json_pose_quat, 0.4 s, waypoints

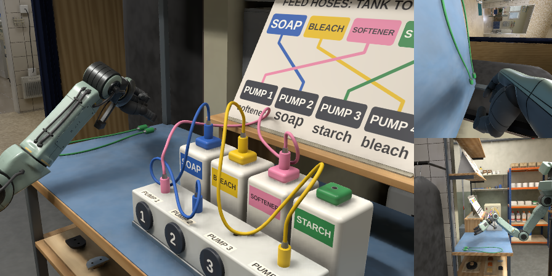R 351 635 97, 49 65 -58, -77 63 5, 14, tips 22 33 129, 23 79 131, 8 53 90, -14 48 80. Base. Camera 904 -453 443, -31 89 -32, 94 33 0
{"arm": {"position": [0.351, 0.635, 0.097], "rotation": [0.406, -0.372, 0.807, 0.216], "gripper": 0.014, "thumb": [0.022, 0.033, 0.129], "index": [0.023, 0.079, 0.131], "middle": [0.008, 0.053, 0.090], "ring": [-0.014, 0.048, 0.080]}, "base": [0.000, 0.000, 0.000]}

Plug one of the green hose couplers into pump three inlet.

{"arm": {"position": [0.306, 0.778, 0.053], "rotation": [0.388, -0.424, 0.782, 0.241], "gripper": 0.013, "index": [0.023, 0.080, 0.131]}}
